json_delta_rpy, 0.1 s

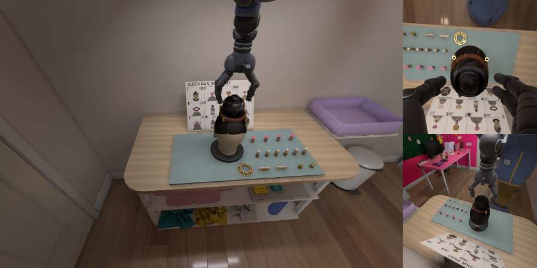R 753 -2 333, 0 1 -100, -26 97 1, 99, tips 0 -62 176, 15 60 178, -15 60 178. Base. Camera 139 13 657, 73 15 -66, 20 -98 0

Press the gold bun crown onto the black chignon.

{"arm": {"position": {"x": 0.4, "y": 0.0, "z": 0.2}}}
